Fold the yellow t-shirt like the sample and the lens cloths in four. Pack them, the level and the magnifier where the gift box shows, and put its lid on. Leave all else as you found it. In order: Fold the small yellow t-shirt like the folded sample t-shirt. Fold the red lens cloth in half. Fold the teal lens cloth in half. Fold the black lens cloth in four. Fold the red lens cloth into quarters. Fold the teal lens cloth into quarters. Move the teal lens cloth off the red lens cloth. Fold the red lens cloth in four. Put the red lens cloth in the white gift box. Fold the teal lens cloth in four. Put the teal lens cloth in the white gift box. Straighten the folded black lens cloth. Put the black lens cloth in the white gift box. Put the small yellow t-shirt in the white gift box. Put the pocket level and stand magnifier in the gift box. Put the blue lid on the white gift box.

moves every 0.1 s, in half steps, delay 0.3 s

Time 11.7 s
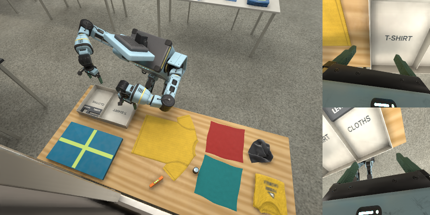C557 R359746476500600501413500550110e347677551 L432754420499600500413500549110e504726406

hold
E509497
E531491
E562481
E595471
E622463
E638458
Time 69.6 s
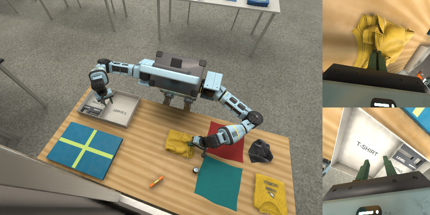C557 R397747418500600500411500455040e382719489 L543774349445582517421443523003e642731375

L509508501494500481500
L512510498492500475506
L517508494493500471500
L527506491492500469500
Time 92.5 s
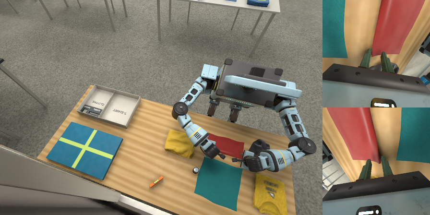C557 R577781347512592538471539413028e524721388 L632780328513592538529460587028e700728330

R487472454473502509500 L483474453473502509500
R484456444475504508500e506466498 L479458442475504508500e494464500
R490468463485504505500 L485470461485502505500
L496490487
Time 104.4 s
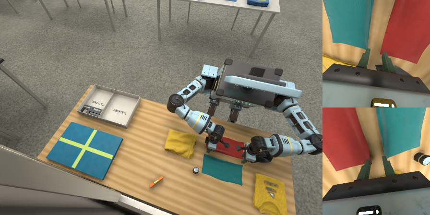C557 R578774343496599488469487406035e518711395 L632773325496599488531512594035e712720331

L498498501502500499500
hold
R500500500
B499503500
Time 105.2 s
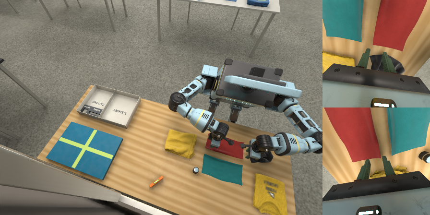C557 R582766347499600500468500405035e520706394 L636765329500600500532500595035e713715332

B492526500
L502500499 B491529500
B490531500
B490534500
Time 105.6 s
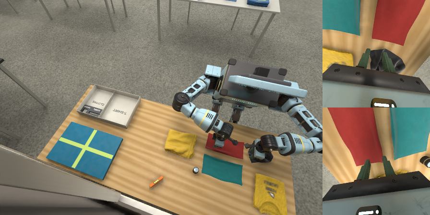C557 R589766347499600500468500405035e528706394 L643765330500600500532500595035e721715332

B489535500
B489536500
B489536500
B489536500
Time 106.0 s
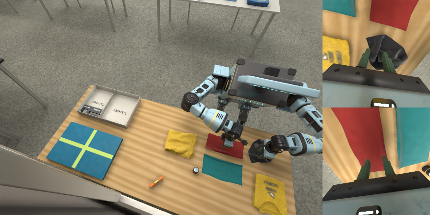C557 R603766347499600500468499405035e542706394 L658765329500600500532500595035e735715331

B489534500
B490532500
B490530500
B491527500
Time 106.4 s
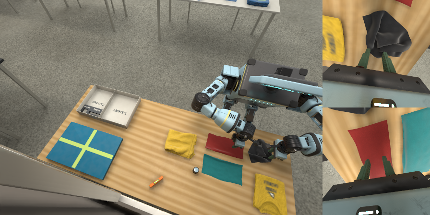C557 R620766347499600500468500405035e559706393 L675765329500600500532500595035e752715331

B493523500
B495518500
B496514500
B497509500
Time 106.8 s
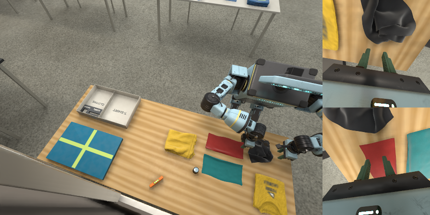C557 R634766347499600500468499405035e573706393 L689765329500600500532500595035e766715331

hold
hold
hold
hold
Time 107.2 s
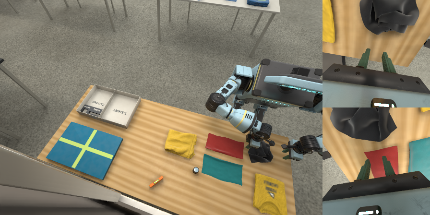C557 R642766347499600500468499405035e580706393 L696765329500600500532500595035e773715331

hold
hold
hold
R501500496500492500500 L497500503500498500500
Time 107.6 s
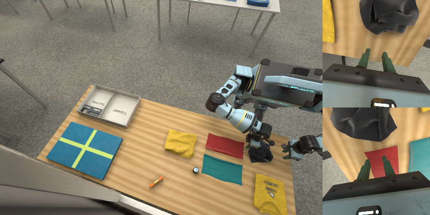C557 R641766347499600500468500405035e579706393 L695765329500600500532500595035e773715331

R502500493500484500500 L495500510500496500500
R503500489500474500500 L490502516500496500500
R503500484500466500500 L487502519500494500500
R503500482500464500500 L487502519500492500500
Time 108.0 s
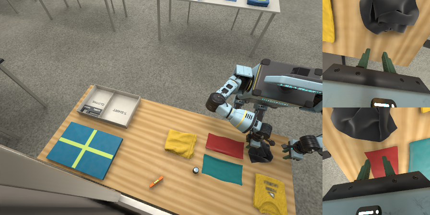C557 R641766346499600500472500404035e580707393 L695765329500600500531500595035e772715331

R503500482500464500503 L487502519500492500503
R503500484500464500500 L488502521500494500500
R503500484498464501496e508498493 L488502521500494500500
R503500484497464499500e508498493 L488502521500492500500
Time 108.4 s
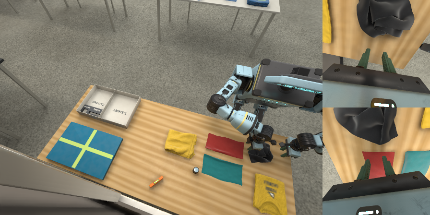C557 R642766343499600500496500400035e582708391 L693765333500600500526500597035e769715330

R503500482500464500500 L488502521500492500503
R503502482500464500500 L487502519500494500503
R503500484500464500500 L487502519500494500494
R503500484500464500500 L488502521501492502500
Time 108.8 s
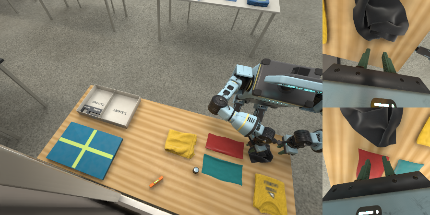C557 R643766340500600500521500402034e583708389 L690765337500600499521500598035e767714330

R503500484498464501503 L488502521501492502500
R503500484497466499500 L487502519500494500500
R503500484499466498496e508500493 L487500519500494500500
R503500482500464500500e512498490 L487500519500492500500
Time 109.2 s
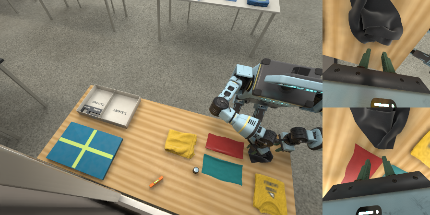C557 R643766336500600500550500413034e586710387 L687766342500600500515500599032e763715330

R505500484500464500500e512500490 L488502521500492500500
R508502487500464500500 L488502521502494499503
R510504486498464501500 L487500519502494499500
R515510487498464501500 L487502519500492500495e485490500
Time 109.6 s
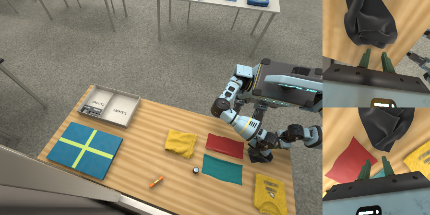C557 R644766332500600500569500428032e587711386 L685766346500600499510501599032e760714329

R517510488500464500500 L488504521500492500500
R518510490500464500500 L489506518500494500500
R517512488500464500500 L490512516500494500500
R519510488498464501500 L491516511
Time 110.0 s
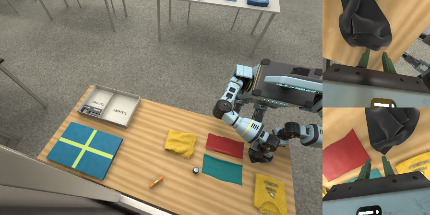C557 R647767329500600500588500453032e591712382 L682767351500600500504500600030e755713330

R518510490498466501500 L492520509500496500500
R518514490500464500500 L492520509500496500500
R517520488500466500500e516510491 L493520511500496500500
R516524491500472500500e516508491 L494516508500496500500
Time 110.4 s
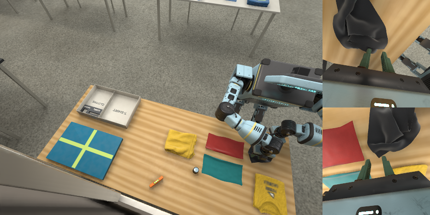C557 R651769327500600500598500478032e595714380 L680770354500600500501500600030e753715329

R511522494499480498500 L496512506
R506514498499490498500
L498502501
hold
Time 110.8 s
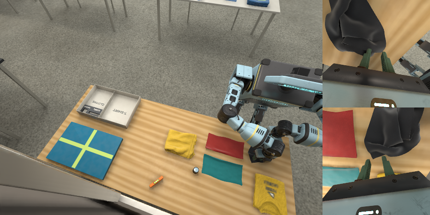C557 R654773325500600501600500500032e598716378 L678773356501600500498500600030e751717329

hold
L500500500500492500500
L499502503500482500500
R500502500 L499502504500474500500
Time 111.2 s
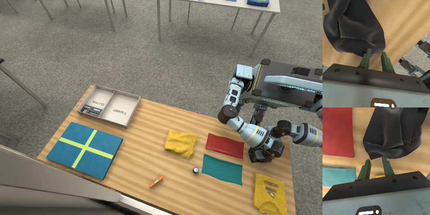C557 R655775324500600500600499504032e598717378 L678774356500600500497500600030e750717329

L499502504500468500500
R500504500 L497502505500464500500
L497502505500464500500e496492501
R500504500 L497502503500464500500
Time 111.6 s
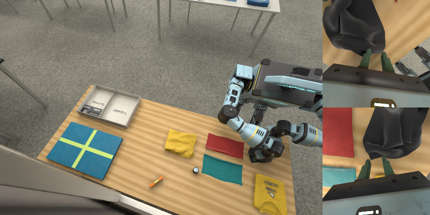C557 R655775324501600500600499504032e598717378 L678774357500600500479500598030e750717329

R502502499498500501500 L497502503500464500500
R502504499 L497504505500464500500
R500502500 L497502505500464500500
L497502505500464500500
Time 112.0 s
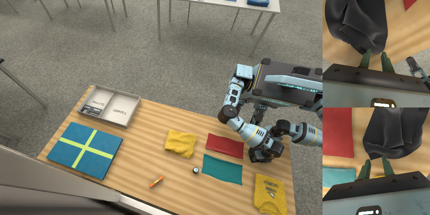C557 R655776324500600500600500504032e598717378 L677775358500600500456500590030e749716330

R500502500 L497502505500464500500
L499502504501464502500
R500504500 L499502504501466502500e500496500
L497502503500466500500
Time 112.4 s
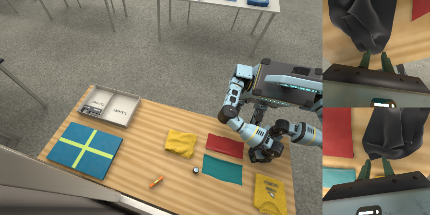C557 R655776324500600500600500504032e598718378 L677775359500600500433500574030e748717330

R501502502 L497502505499464498500
L497502505500464500500
R502504499501498502500 L499504504500464500500
R502504499 L499504504500464500500
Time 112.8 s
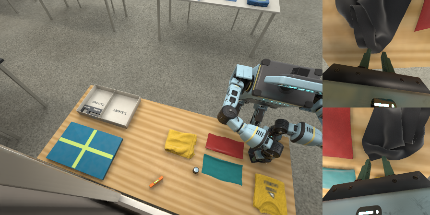C557 R655777325500600500600500504032e598719378 L676776360500600500414500550030e747716330

R500504500500500500500 L497502505500466500500e494492502
L497502503500472500500
L499502503500480500500
L501502502500490500500
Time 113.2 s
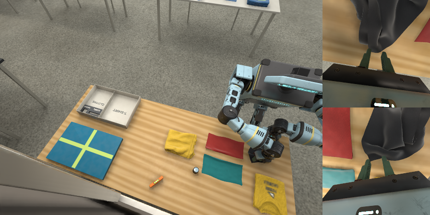C557 R655778325499600500600501505032e599719377 L676777361500600500404500528030e747717330

hold
hold
R501506502 L498506501
R501516502 L498514501
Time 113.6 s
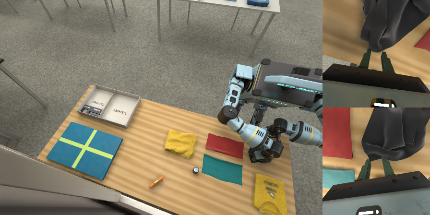C557 R655778325500600500600500505032e599719378 L676777361500600500401500516030e746716330

R500524500 L498522501
R500528500 L500528500
R500524500 L500524500
R500518500 L500516500
R501510502 L500510500
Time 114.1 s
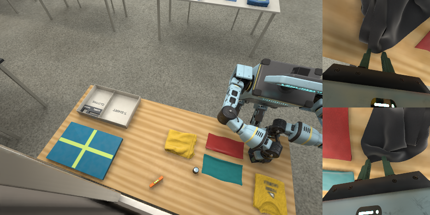C557 R655781325500600500600500505032e599720378 L675780361500600500401500516030e746718330

R501504502500500500497 L500504500
R500504500502500499509
hold
hold
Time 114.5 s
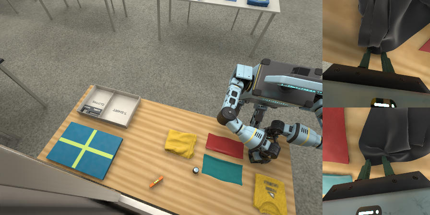C557 R655784325500600500600500505032e599722377 L675783361500600500401500516030e745720330

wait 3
R500504500500500500492 L500502500502502499493
hold
L500502500500500500500
hold
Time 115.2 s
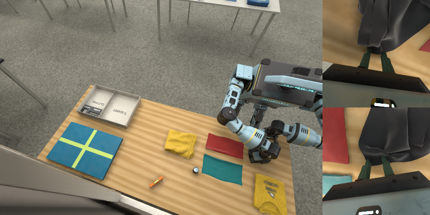C557 R655784325500600500600500505031e599723377 L675783361500600500401500516030e745720330

hold
R500504500500500500494 L500502500500500500494
hold
hold
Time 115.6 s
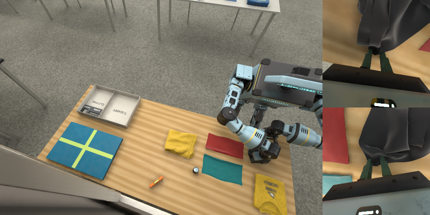C557 R655784325500600500600500505024e599723377 L675783361500600500401500516023e745720330

hold
R500504500500500500493 L500502500502500499493
hold
hold
hold
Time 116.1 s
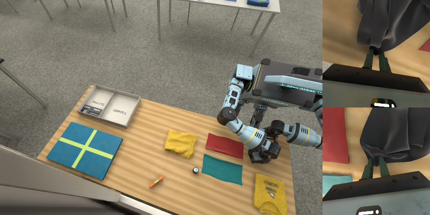C557 R655784325500600500600500505018e599723377 L675783361500600500401500516017e745720330

R500504500500500500496 L500502500500500500497
hold
R500504500501500497503
hold
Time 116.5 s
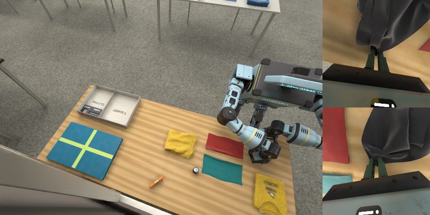C557 R655784325499600500600501505005e599722377 L675783361500600500401500516006e745720330

R500502500500500500500
R500504500500500500495 L500502500500500500495
hold
hold
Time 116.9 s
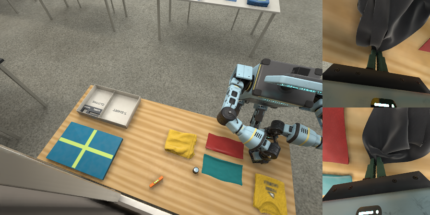C557 R655784325500600500600500505006e599723377 L675783361500600500401500516006e745720330

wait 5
R500496500500502500500 L501494497
R498486501500504500500 L503486497
R497472499500506500500e500478500 L503474497
R497464499500506500500 L505466496
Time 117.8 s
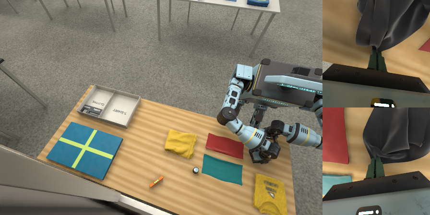C557 R655784325500600500600500505002e599723377 L675783361500600500401500516002e745720330

R495462497498512501500 L508462491498502501500
R492464496498520501500 L510464486
R490464495498528501500 L515464481498502501500
R487464494500532500500 L519466475498502501500
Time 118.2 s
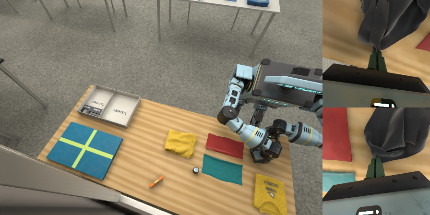C557 R655779325500600500600500501002e598719378 L676778360500600500401500516002e747717330

R487464494498534501500 L519466473498502501500e528476502
R488464495498534501500 L519466473497502499500
R489466497498536501500 L519464473497502499500
R488464495498536501500e496476506 L519464473498504501500
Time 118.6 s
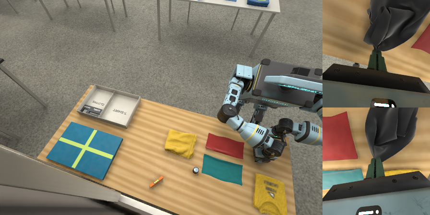C557 R652770323500600498598500478002e597714379 L680769356499600499402499518002e753712330

R491464497497534499500e496474508 L517466469496504501500
R491466499497534499500e497478505 L517466469
R491466499498536501500e499482504 L516464470498502501500
R491464499497536499500e496478508 L516466470498502501500
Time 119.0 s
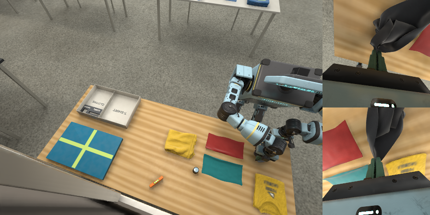C557 R650763323499600496590500456002e596711380 L683762351499600497402499521002e758709330

R492464501497534499500 L517466467497502499500
R492466501497534499500 L515464468496504499500
R494466500497536499500 L514466466
R496464501497536499500 L512466467498502501500
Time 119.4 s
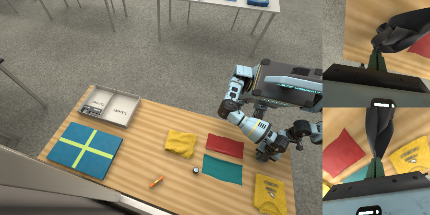C557 R648756322498600495575498434002e596706381 L687755344498600495403499522002e764705331

R496464501497534499500 L512466467498502501500
R495464504497534499500 L512466465496504501500
R497466505497534497500e501474508 L510466465
R497466505497534497500 L510466465497502499500
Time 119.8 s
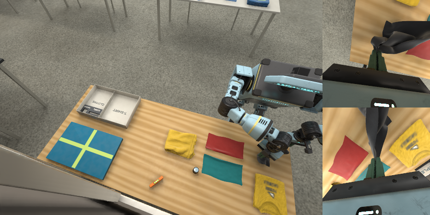C557 R647748322498600493554495416002e595702382 L690747337498600493403499524002e767703332

R499466504497534499500 L507464464496502499500
R499464504497534499500 L507464464496504501500
R501464504497536497500 L507466462
R501464504497536497500 L507466462498502501500
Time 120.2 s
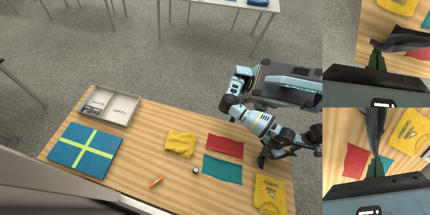C557 R646739323497600490528492404002e595696385 L692738328497600491404500527002e770700333

R502466506497534497500 L505466463496502499500e496480506
R504464505497534497500 L503466463496504499500
R506464506497534497500e509474508 L503466463
R506466504497534497500e509472510 L501466464498502501500
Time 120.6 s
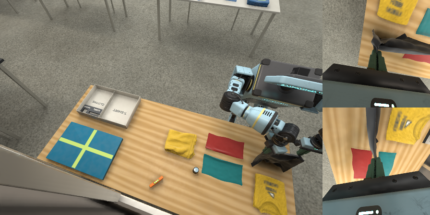C557 R646731324496599489501489401002e596691386 L694730320496599490404499529002e770697334

R504472505499528496500 L501472470496502501500
R501480504499520498500 L502480479
R501490502 L503490489
R498498501500502500500 L503498495499500498500
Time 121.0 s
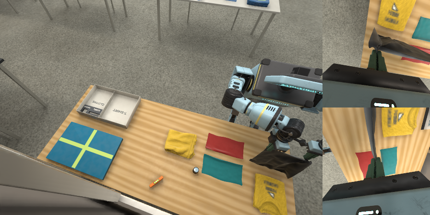C557 R647724325496599487475486404002e598686388 L694723312495599488405499531002e768694335

hold
R498500501500500500500
R498500501
hold
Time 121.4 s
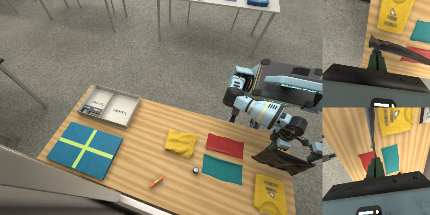C557 R648722326496599487469486406002e598686388 L694721310495599487405499532003e767694335

hold
hold
hold
hold
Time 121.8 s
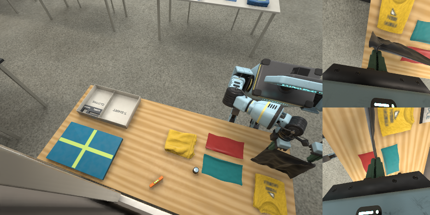C557 R648722326496599487469486406002e598686388 L694721310495599487405500532003e767694335

hold
hold
hold
hold
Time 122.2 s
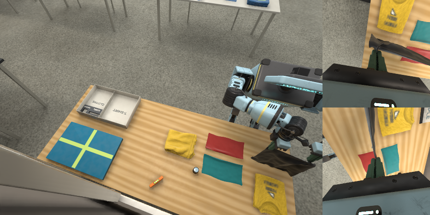C557 R648722326496599487469486406002e598686388 L694721310495599487405500532003e767694335

hold
hold
hold
hold
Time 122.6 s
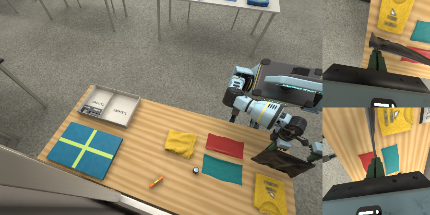C557 R648722326496599487469486406002e598686388 L694721310495599487405500532003e767694335

hold
hold
R495502491 L499504490
R491506480 L496506480
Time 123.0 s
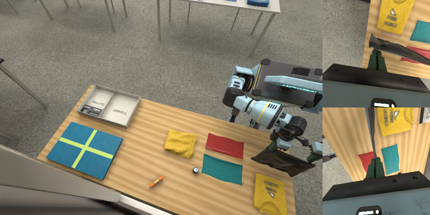C557 R648722326496599487469486406002e598686388 L694721310495599487405500532003e767694335

R488510468501500502500 L492514469499498498500
R484516463 L490520463
R486528469 L493530473
R492538482 L498540486
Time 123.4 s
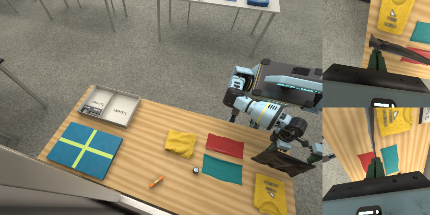C557 R647722324496599487469486406002e599686387 L693721308495599487405499532003e766694335

R497542499 L503544503
R502544512e482512504 L507544517e523514499
R505540523 L511540528
R506536532 L513536534
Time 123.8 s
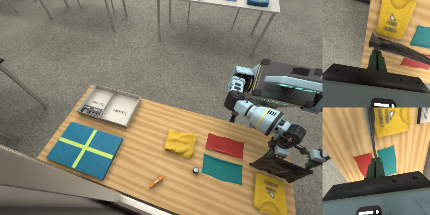C557 R645729317496599487469486406002e600691384 L692728303496599487405500531003e764698333

R507534534 L513534536
R508534533 L513534534
R508534533 L513534534
R508534533 L513536536
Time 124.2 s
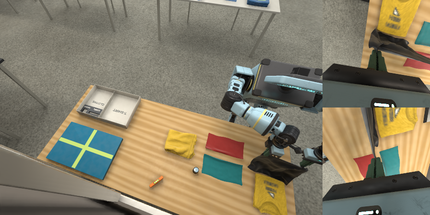C557 R647737323496599486469486406002e595693386 L694736309496599486405500531003e770701333

R508534533 L513534536
R509534535e487506506 L513534536
R509534535e487506506 L513534536
R508534533e489506506 L513534536
